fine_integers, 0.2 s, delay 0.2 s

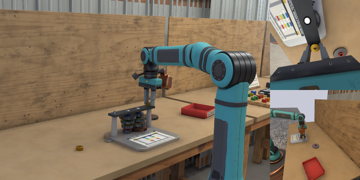R 577 -202 138, 0 0 -100, 100 -7 0, 30. Camera -459 1051 525, 66 -73 -20, -74 -67 3
57743,-20182,13754,22995,21394,16,2954

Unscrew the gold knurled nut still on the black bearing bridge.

57706,-20201,13785,21133,23249,11,0
